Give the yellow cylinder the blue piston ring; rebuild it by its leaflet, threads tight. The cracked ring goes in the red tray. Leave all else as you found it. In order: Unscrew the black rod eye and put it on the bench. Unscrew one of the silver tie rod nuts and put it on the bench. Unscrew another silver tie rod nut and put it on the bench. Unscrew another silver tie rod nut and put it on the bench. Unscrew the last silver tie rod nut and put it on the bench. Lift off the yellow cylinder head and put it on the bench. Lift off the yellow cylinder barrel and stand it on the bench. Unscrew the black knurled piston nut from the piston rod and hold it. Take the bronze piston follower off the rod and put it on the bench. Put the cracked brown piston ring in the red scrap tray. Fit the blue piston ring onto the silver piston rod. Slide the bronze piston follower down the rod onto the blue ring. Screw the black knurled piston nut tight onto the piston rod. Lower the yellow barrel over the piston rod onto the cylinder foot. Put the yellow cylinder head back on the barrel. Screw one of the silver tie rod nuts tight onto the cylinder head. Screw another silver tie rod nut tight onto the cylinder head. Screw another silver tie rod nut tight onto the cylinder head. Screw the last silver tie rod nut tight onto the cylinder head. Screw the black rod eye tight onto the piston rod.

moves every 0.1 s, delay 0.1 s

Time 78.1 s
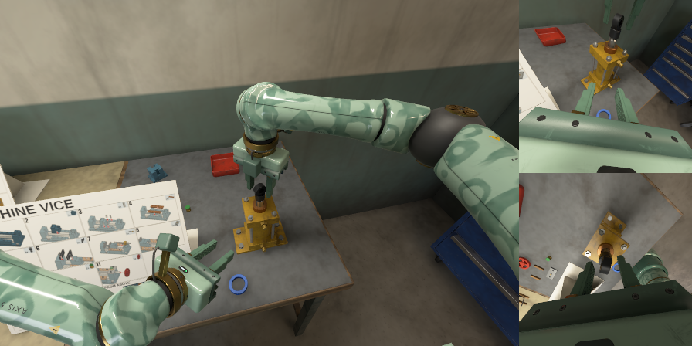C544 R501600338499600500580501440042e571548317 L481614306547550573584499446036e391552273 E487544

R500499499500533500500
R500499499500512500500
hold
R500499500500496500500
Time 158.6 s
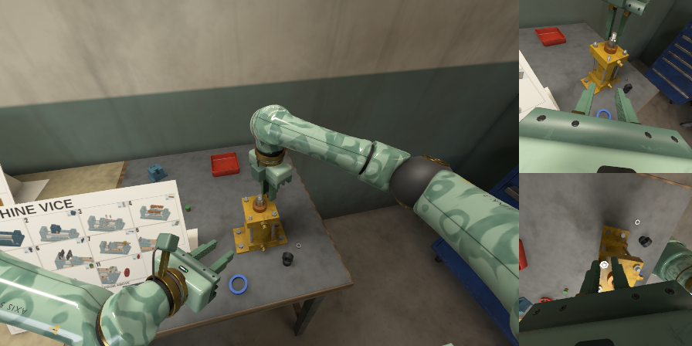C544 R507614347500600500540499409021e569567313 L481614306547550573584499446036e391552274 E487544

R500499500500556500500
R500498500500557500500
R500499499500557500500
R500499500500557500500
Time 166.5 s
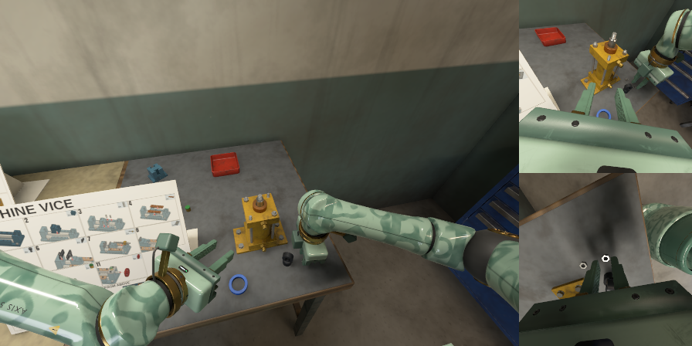C544 R532646319499600502501502400021e598587289 L481614306547550573584499446036e391552273 E487544

R490463506499551500500
R487464508499552500500
R486465509499552500500
R485466509499551500500
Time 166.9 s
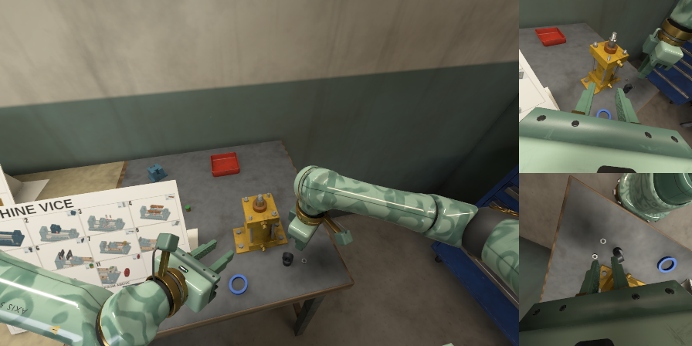C544 R527628322499600502425501434021e595577299 L481614306547550573584499446036e391552273 E487544

R484466510499552500500e486478521
R482468511499551501500e484477519
R480469512500552501500e482473520
R480473512500548500500e480474518
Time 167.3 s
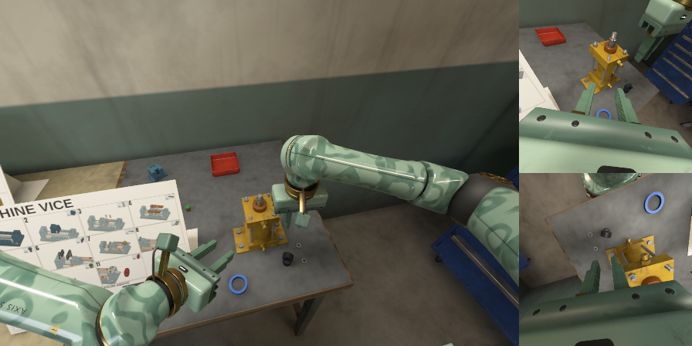C544 R521615326499600501400499498021e590569306 L481614306547550573584499446036e391552273 E487544

R481479512499542500500e481479514
R484488510499536501500
R488500507500528501500
R493507504500519500500
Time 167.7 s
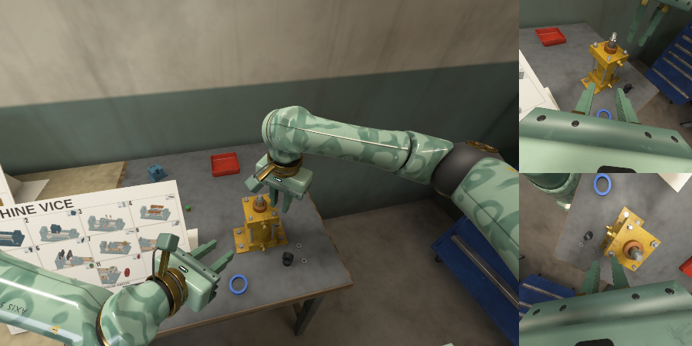C544 R513607331499600501420499560021e582559312 L481614306547550573584499446036e391552273 E487544

R497511502501510500500
R499510500501505500500
R500505499
hold
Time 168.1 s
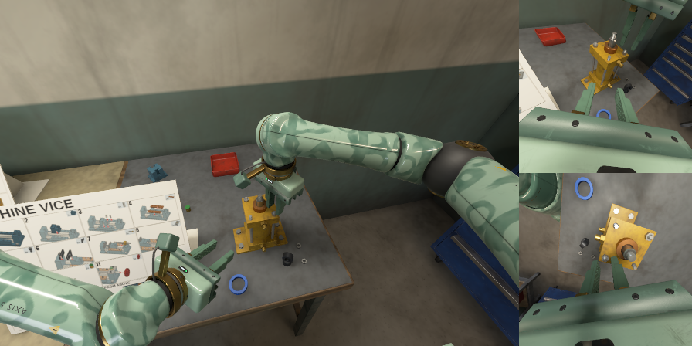C544 R511611332500600501434499575021e580560313 L481614306547550573584499446036e391552273 E487544

hold
hold
hold
R500505499
R500510499499501500500
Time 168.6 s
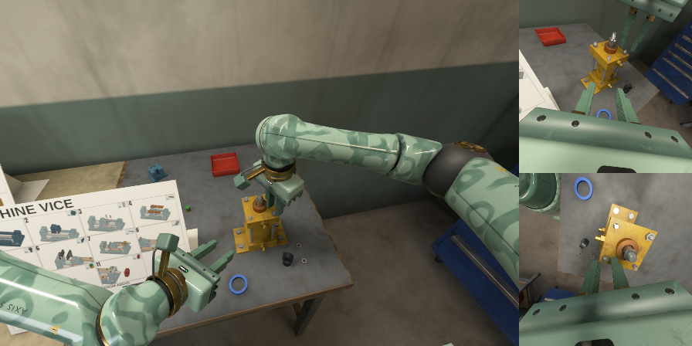C544 R511611332499600502434499575021e580561313 L481614306547550573584499446036e391552273 E487544

R500511499
R500508499
R500504499
R500501500500500500486
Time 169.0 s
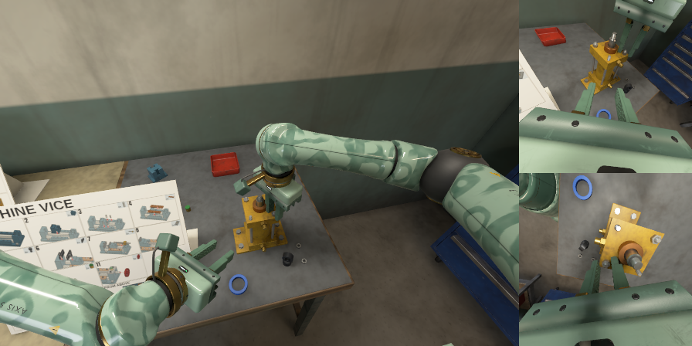C544 R511616332500600500434499575021e580563312 L481614306547550573584499446036e391552273 E487544

hold
hold
hold
R500499499500497501500
R500499499500477501500e500508497
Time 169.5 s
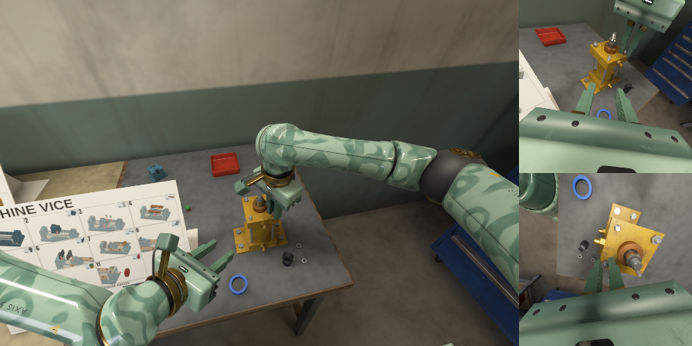C544 R511616332500600500434499575012e579563312 L481614306547550573584499446036e391552273 E487544

R500499499500456500500
R500499499500447501500
R500500499500446501500
R500500499500446501500e498512496
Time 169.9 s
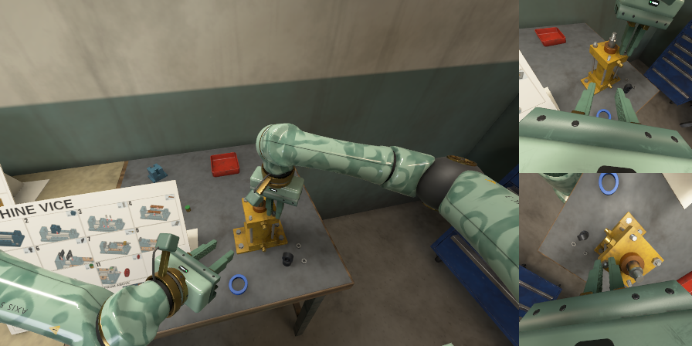C544 R510616332499600500404499529012e579567311 L481614306547550573584499446036e391552273 E487544

R500500499500446501500
R500500499500446501500
R500500499500446501500e496512495
R500500498500446501500
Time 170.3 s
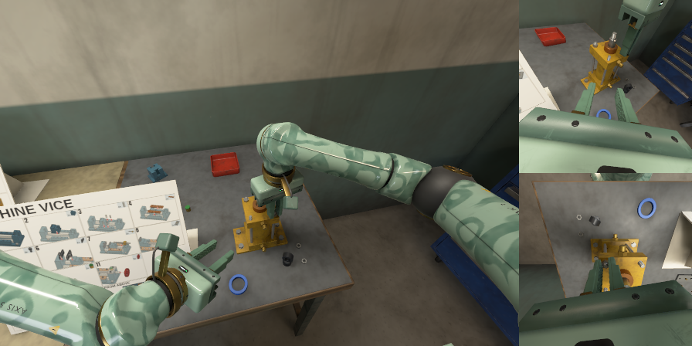C544 R511616332499600499415499448012e578571309 L481614306547550573584499446036e391552273 E487544

R499500498500446501500
R499500498500446501500e495512495
R499500498499445501500
R499500497499446501500e494513495
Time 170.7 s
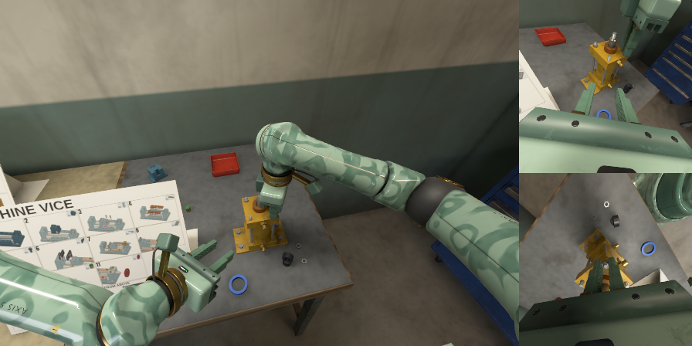C544 R511616332500600499492499400012e576577307 L481614306547550573584499446036e391552273 E487544

R500500497499446501500
R499500497499445502500
R499500497499445502500e498505497
R500500497500445501500e500499500
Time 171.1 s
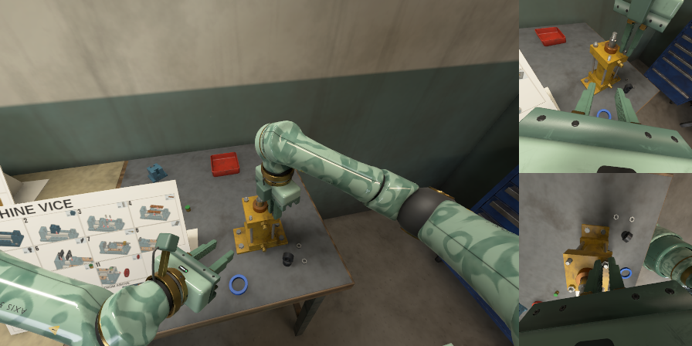C544 R511615332500600499561499421012e574580305 L481613305547550573584499446036e391552273 E487544

R500500497500446501500
R500500497499446501500e500501500
R500500497499446501500e501498501
R500500497500445501500
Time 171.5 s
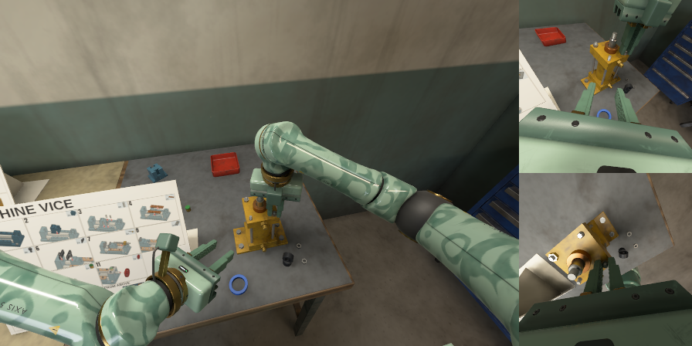C544 R511615333501600500600499492012e574581305 L481614306547550573584499446036e391552273 E487544

R500500497500446501500e501500499
R501500497499446501500e503497502
R501500497499446500500e502500501
R501500497500446500500e502499500
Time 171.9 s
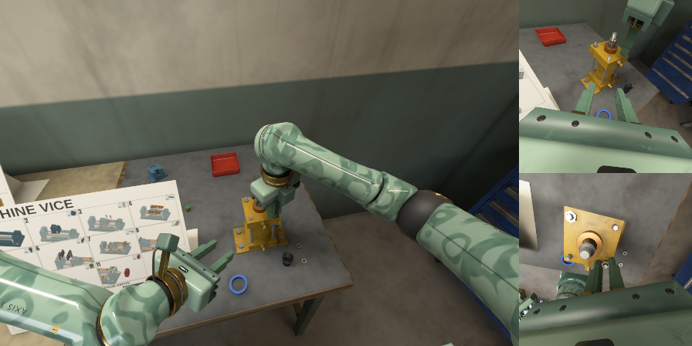C544 R510615333500600501572499569012e574581305 L481614306547550573584499446036e391552273 E487544

R501500497500446501500
R501500497499446501500
R501500497499450500500
R501500497499468500500
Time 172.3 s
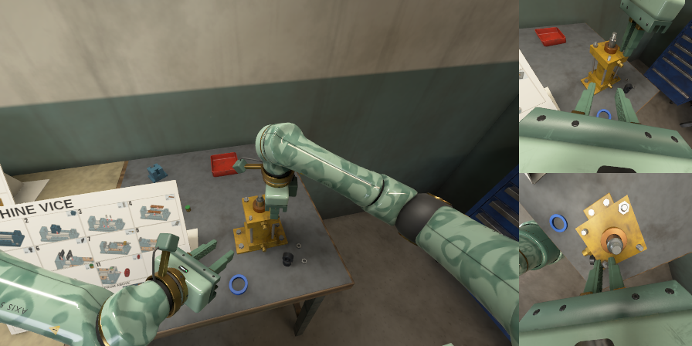C544 R511615332499600501497499600012e574583304 L481614306547550573584499446036e391552273 E487544

hold
hold
hold
R501500498500500500510
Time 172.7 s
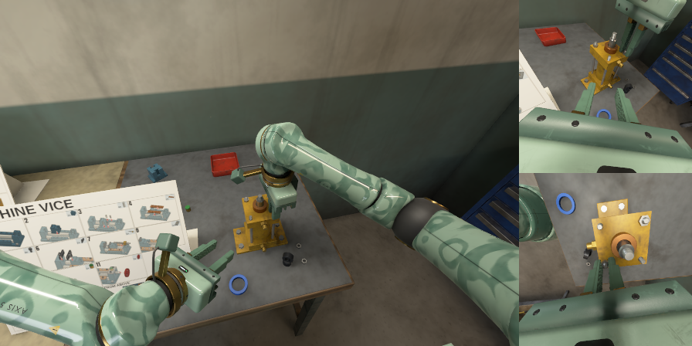C544 R510615332499600501469499595012e573584303 L481614306547550573584499446036e391552273 E487544

R501500498500500500509
hold
hold
R500500500499513499500
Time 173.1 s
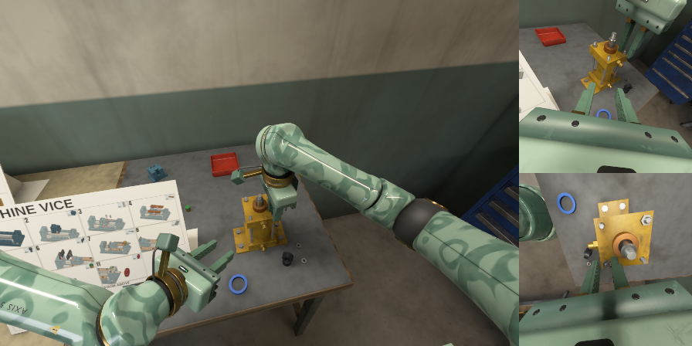C544 R511615332499600501469498595021e573584303 L481614306547550573584499446036e391552274 E487544

R500500499500537499500
R500499499500552499500e506489506
R500499500500555500500
R500499500500557500500
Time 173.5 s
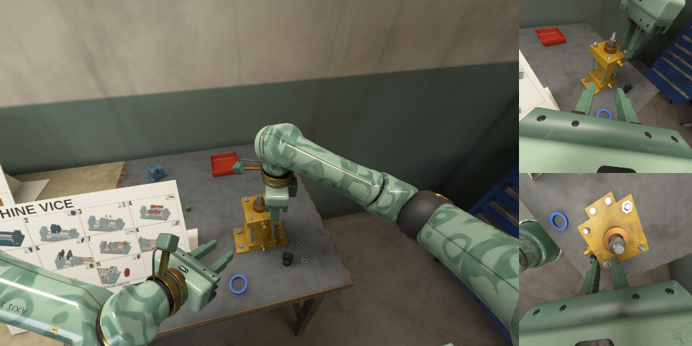C544 R510615332500600501515499599021e574581305 L481614306547550573584499446036e391552273 E487544

R500499500500556499500
R500499500500557499500e503489505
R501499500500557499500
R500499499500557499500
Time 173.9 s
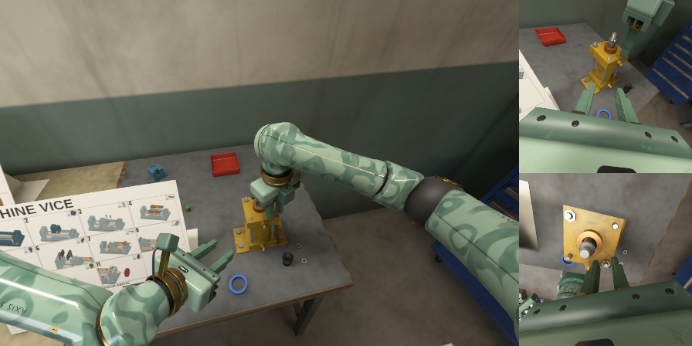C544 R511615332501600500586499551021e576575308 L481614306547550573584499446036e391552273 E487544

R500500499500556500500
R500500500500557500500e503490504
R500499500500556499500
R500499499500555499500
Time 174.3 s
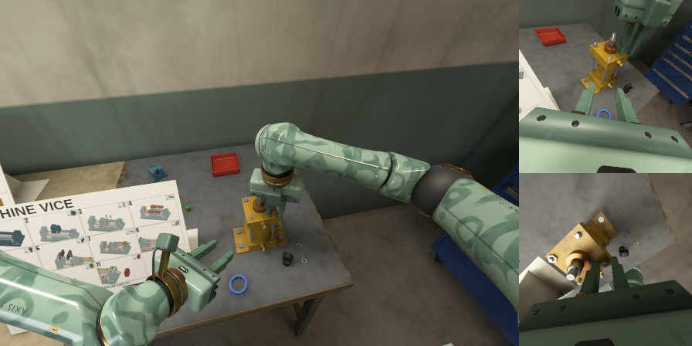C544 R511616332500600500594500466021e578569310 L481614306547550573584499446036e391552273 E487544

R500499500500556500500e503491503
R500499500500557500500
R500499500500556499500
R500499500500557499500
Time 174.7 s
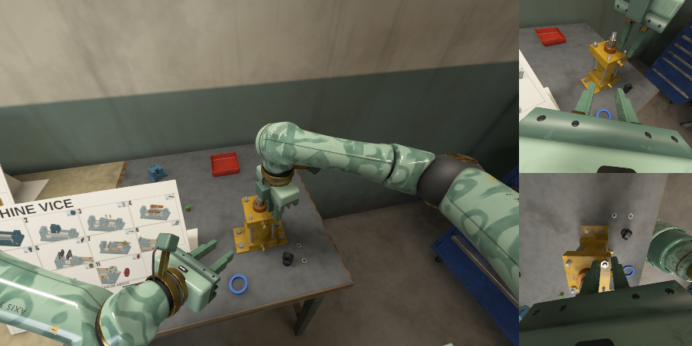C544 R511615332500600499536499407021e579565312 L481613306547550573584499446036e391552273 E487544

R500499500500557500500e502492502
R500499499500556500500
R500500499499556500500
R500499500500557500500
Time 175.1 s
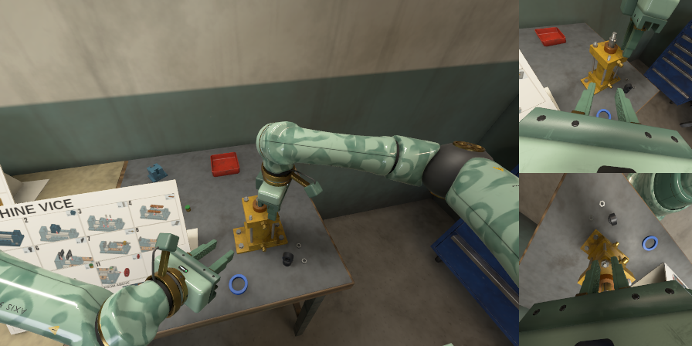C544 R510615332499600500451499413021e580560313 L481613306547550573584499446036e391552273 E487544

R500499500500557500500
R500499500500556500500
R501499500500556500500e500492501
R501500500500543500486
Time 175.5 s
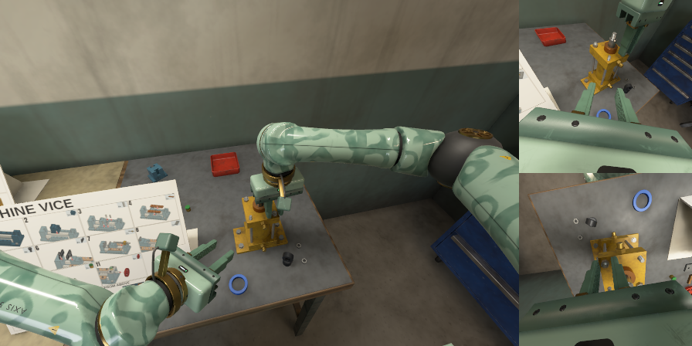C544 R510615332499600500402499482021e580555314 L481613306547550573584499446036e391552273 E487544

R500500500500519500500
hold
R500499500500500500500
R500499500500487500500
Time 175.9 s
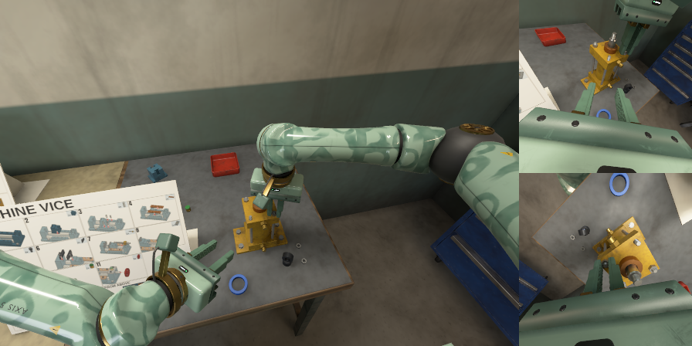C544 R511616332499600501402499521012e580554314 L481614306547550573584499446036e391552273 E487544

R500499499500464500500
R500499499500448501504
R500499499500444501500
R500500499500444500500
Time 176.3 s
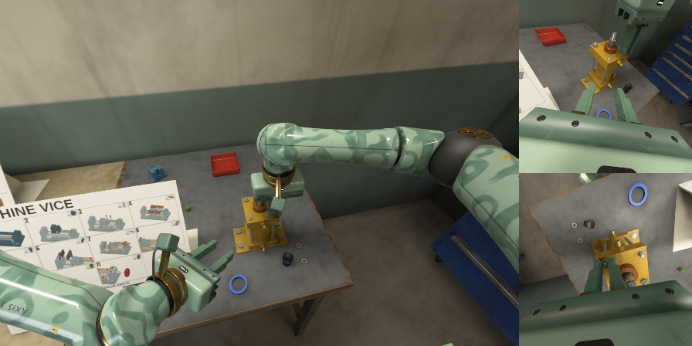C544 R511615332499600500404499473012e580556314 L481614306547550573584499446036e391552273 E487544

R500500499500445500500e498513498
R500500499500444500500
R500500499500444501500
R500500499499443501500
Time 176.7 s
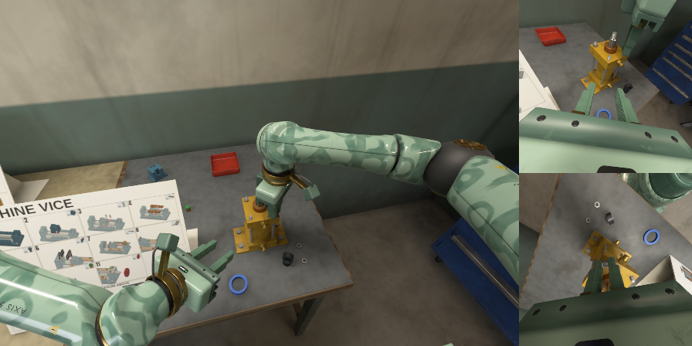C544 R511615332499600500458499409012e580560313 L481613305547550573584499446036e391552273 E487544

R500500498500443500500
R500500498500444500500e497512496
R500500498500444501500
R500500498500444501500
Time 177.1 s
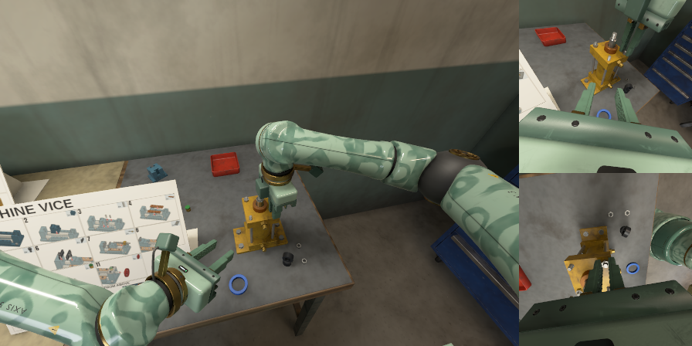C544 R511615332500600499543499410012e579565311 L481614306547550573584499446036e391552273 E487544

R500500498500443500500
R500500498500443500500e497513496
R500500498499444501500
R500500498499444501500
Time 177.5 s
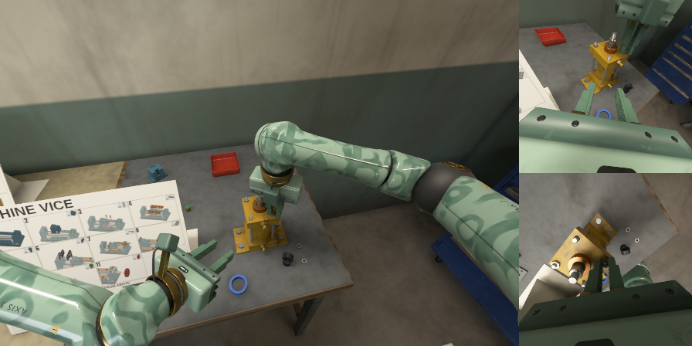C544 R511615332501600500597499475012e578570310 L481614306547550573584499446036e391552273 E487544

R500500498500444501500
R500500498500443501500e496514493
R500500498500443501500
R500500498500444501500
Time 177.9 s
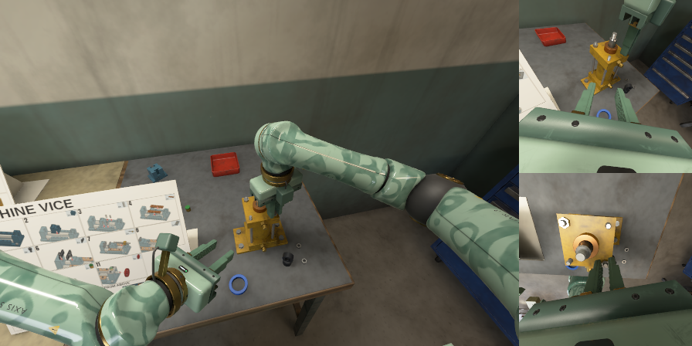C544 R511615332501600501582499558012e576575308 L481614306547550573584499446036e391552273 E487544

R500501498500443501500e495515493
R500501498499443501500
R500501497499444501500e494515492
R500501497500456501500
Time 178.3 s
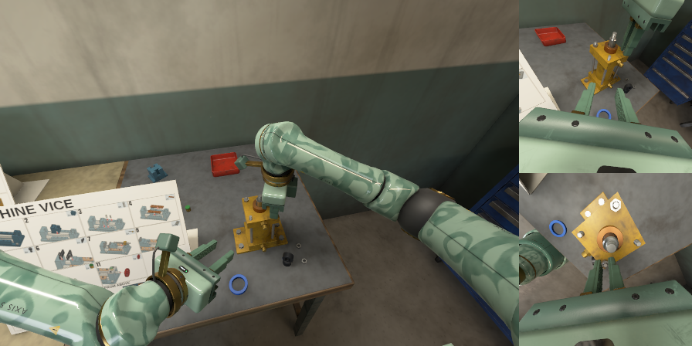C544 R511615332500600501509499600012e574581305 L481614306547550573584499446036e391552273 E487544

R500501497500480500500
R500501498499495500500
hold
hold
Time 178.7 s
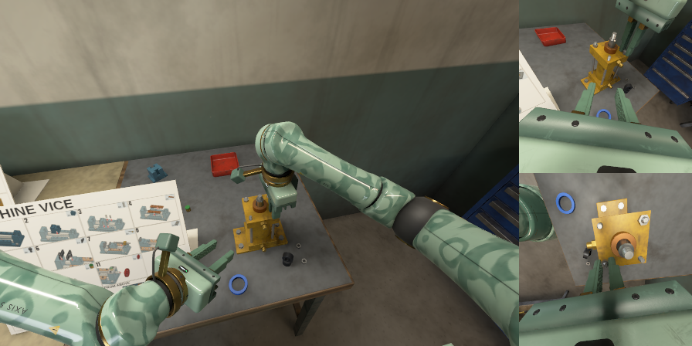C544 R511615333499600501469498595012e573584303 L481614306547550573584499446036e391552273 E487544

R500501497499501500510
R500501497500501500509
hold
hold
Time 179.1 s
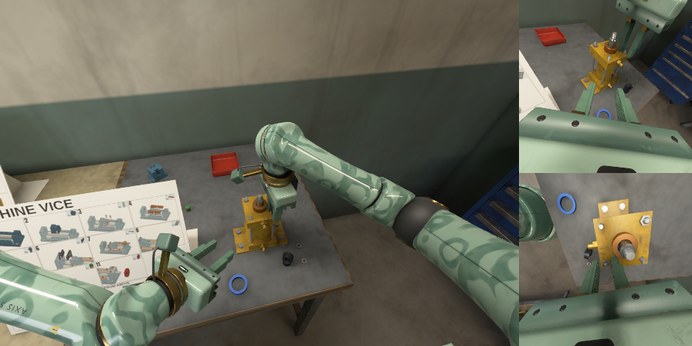C544 R510615332499600501469499595021e573584303 L481614306547550573584499446036e391552273 E487544

R501499500499513500500
R501499500499536499500
R500499500500552499500e505489506
R500499500501555499500
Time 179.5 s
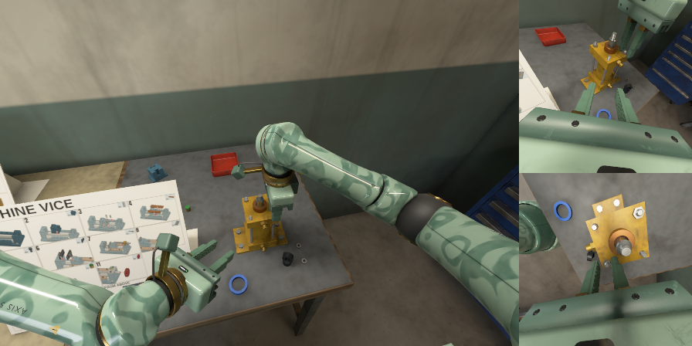C544 R511615332500600500495500600021e574581305 L481614306547550573584499446036e391552273 E487544

R500499500500556499500
R500499500500556500500
R500499500500557500500e504490505
R500499500500556499500
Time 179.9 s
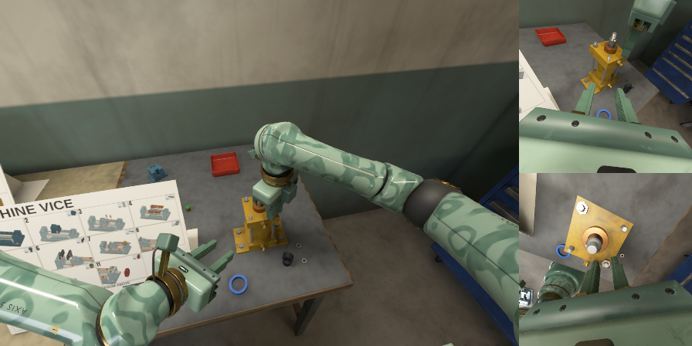C544 R511615332500600500573499569021e576575308 L481614306547550573584499446036e391552273 E487544

R500499500500557499500
R500499499500557499500
R500500499500556499500e503491503
R500500500500555500500
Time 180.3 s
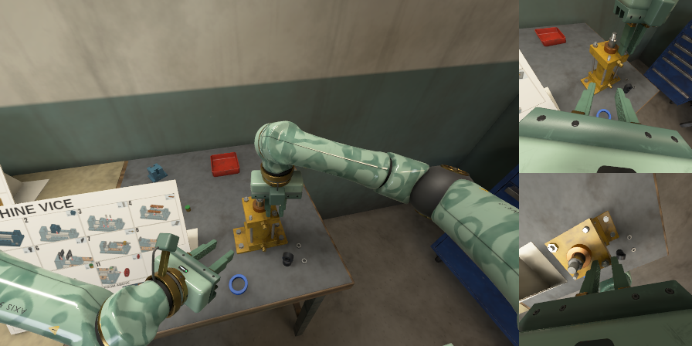C544 R511615332501600499597499477021e578569310 L481613306547550573584499446036e391552273 E487544

R500499500500556500500
R500499500500556499500
R500499500500556499500
R500499500500556500500e502492502
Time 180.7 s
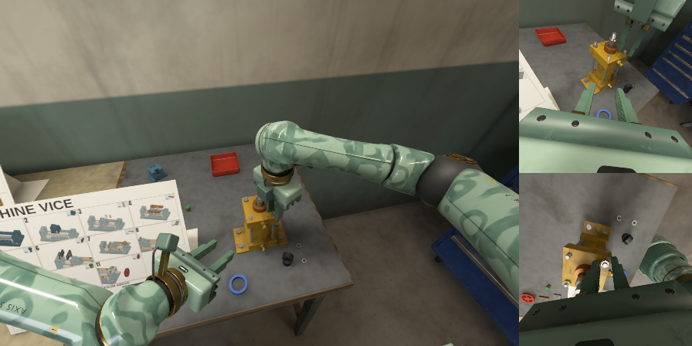C544 R511615332500600499555499416021e579565311 L481613306547550573584499446036e391552273 E487544

R500499499500556500500
R500499499500556500500
R500499500500556500500
R500499500499556499500
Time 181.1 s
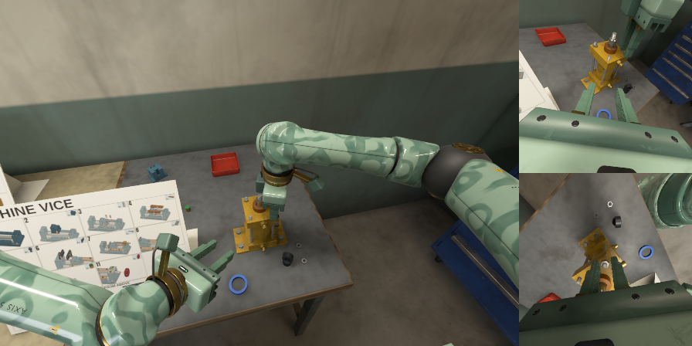C544 R511615332499600500471499404021e580561313 L481614306547550573584499446036e391552273 E487544

R500499500499556500500
R500500500500556500500e501493501
R500500500500556500500
R500499500500555500500
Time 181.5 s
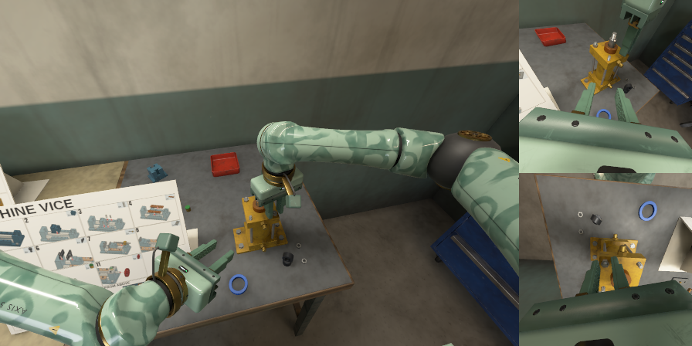C544 R511615332499600500408499461021e580556314 L481614306547550573584499446036e391552273 E487544

R500499500500544500486
R500499500500521500500
hold
hold
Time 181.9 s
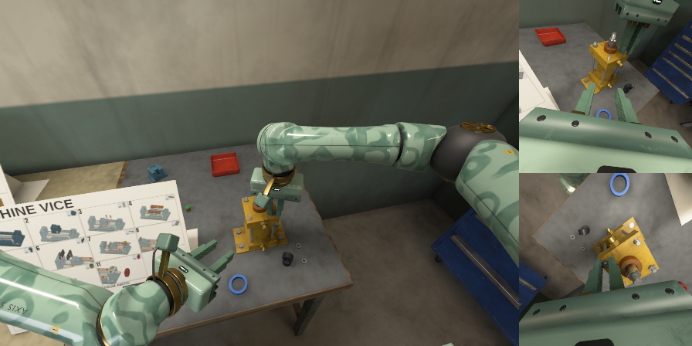C544 R511615332499600500402499521012e580553314 L481614306547550573584499446036e391552273 E487544

R500499499500486500500
R500499499500463500500
R500499499500449500500
R500499499500445501500e499512498
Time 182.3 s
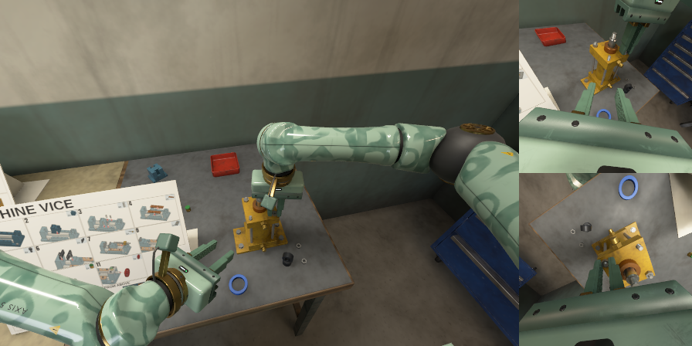C544 R511615332499600500400499494012e580554314 L481614306547550573584499446036e391552273 E487544

R500500499500443501504
R500500498500444500500
R500500498500444500500
R500500498499444500500e498512497
